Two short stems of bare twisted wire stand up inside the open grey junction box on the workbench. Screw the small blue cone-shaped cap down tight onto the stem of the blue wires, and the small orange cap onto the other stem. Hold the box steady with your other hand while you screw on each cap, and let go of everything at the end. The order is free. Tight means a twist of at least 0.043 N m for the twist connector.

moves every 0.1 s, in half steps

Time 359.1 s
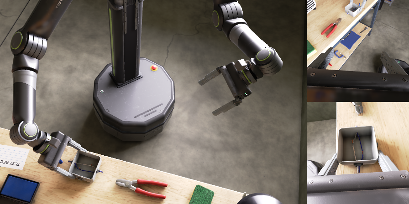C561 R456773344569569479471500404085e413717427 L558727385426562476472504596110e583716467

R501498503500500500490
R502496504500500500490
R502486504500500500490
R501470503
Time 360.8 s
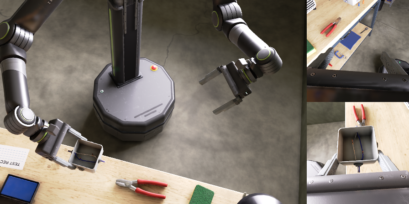C561 R460753346570569482475500403085e404709428 L560730388425561474472506596110e583720470

R592500552499474494500 L541564567481500507500
R604500557499472490500 L544572574480498506500
R604500557497472486500 L540576569478498505500
R602500556496472483500 L517576548482498503500
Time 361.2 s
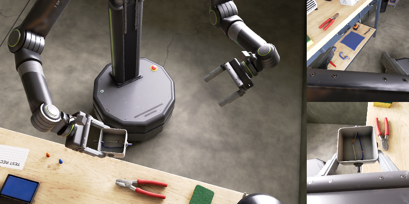C561 R481753357577564495495499400085e412718429 L569746402423553464470520593110e585735489

R602500556495472481500 L496572526488496500500
R602504556492472474500 L475560503494498499500
R602510556491472469500 L465550488
R599520552492474471500 L471534487498500499500
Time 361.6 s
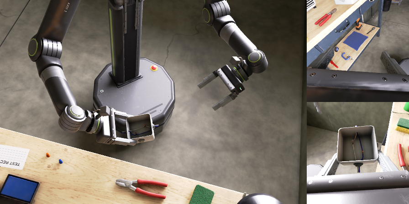C561 R504755369587549510515493401085e425729431 L565760404423550460469525592110e579739494

R596532550492478474500 L483518494
R592540552491482476500 L493508500
R590540556490486478500
R588538555492490483500
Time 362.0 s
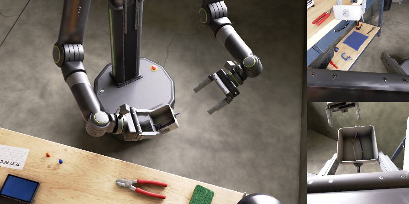C561 R524763381592533521527483405085e443739436 L563763402424550460469526591110e577739493

R588536555495492485500 L501496503
R585534553495492485500
R578530548494492487500
R558522536495494490500
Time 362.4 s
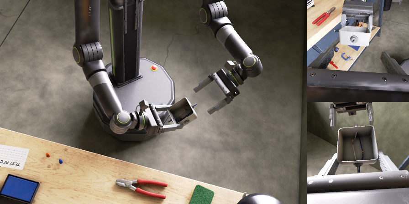C561 R543771392594523526531476408085e458744442 L563762402424550460469526591110e577739493

R536512522
R514504511
hold
R498498503
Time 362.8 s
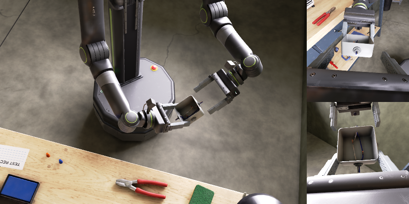C561 R548773394594521526531474409085e462744443 L563762402424550460469526591110e577739493

hold
hold
hold
L501498506
hold
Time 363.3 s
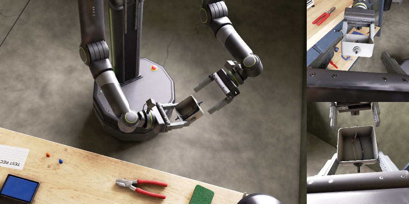C561 R548773395594521526531474409085e462745443 L563762403424550459469526591110e577739493

hold
hold
L494500501
L488504497
L479512492499500502500
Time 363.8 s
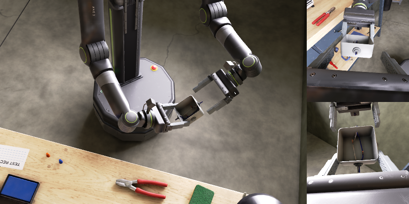C561 R548773395594521526531474409085e462745443 L561763402424550460469526591110e576739493

L475516487
L473516486
L472512488
L479508492502500501500
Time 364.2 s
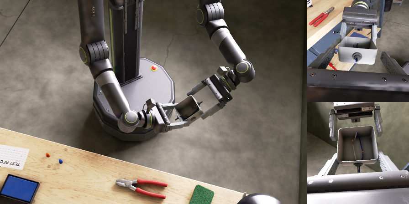C561 R548773394594521526531474409085e462745443 L556767399423550459469526591110e573738491

L489506495
hold
hold
L500498504
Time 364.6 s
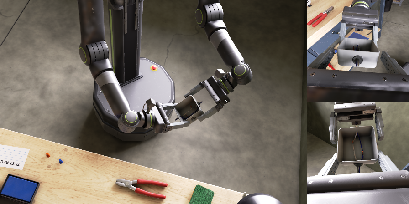C561 R548773394594521526531474409085e462745443 L554768398423550460468525592110e572738489

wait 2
L501498503
L501498503500500500460
L501498503498500499460
L501498503498500499460
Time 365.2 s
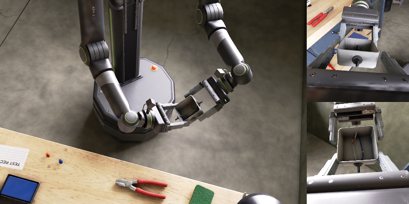C561 R548773394594521526531474409085e462745443 L554768398423550460469525591106e572738490

L501498503500500500460
L501498503500500500460
R501498503498500499500 L500498504500500500490
L500498504500500500490
L500498504499502502490
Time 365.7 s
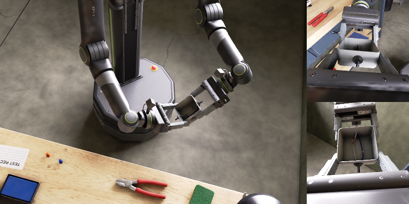C561 R548773395594521527532474409085e462745443 L554768398423550459468526591084e572738490

hold
L500498504502500501500
hold
hold
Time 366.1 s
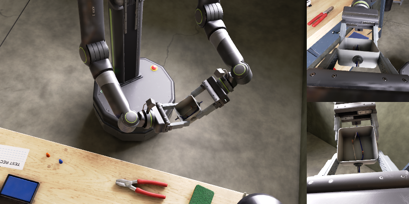C561 R548773395594521527532474409085e462745443 L554768398423550459468526591084e572738490

hold
R501498503498500499516
hold
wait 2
R501498503500500500500 L502496501
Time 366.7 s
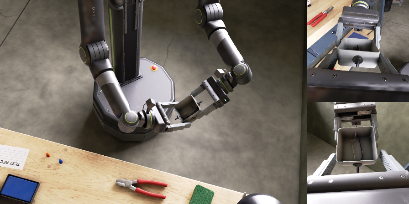C561 R548773395594521526532473409101e462744443 L554768398423550460468525592084e572738490

hold
R493496500
R480494497
R464490494
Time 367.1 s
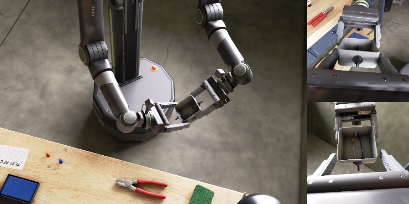C561 R546773394594521527532474409101e461744443 L554768398423550460468525592084e572738490

R448484489
R437482484
R435480483
R428474479502500508500
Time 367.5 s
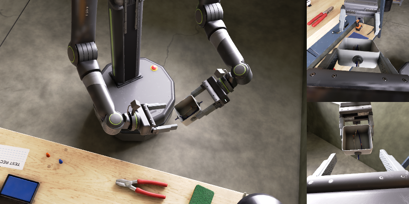C561 R533769390594521527532474409101e450743441 L554768398423550460468525592084e572738490

R417464470503500525500
R409458465504500540500
R407456464505502545500
R405456460507506546500
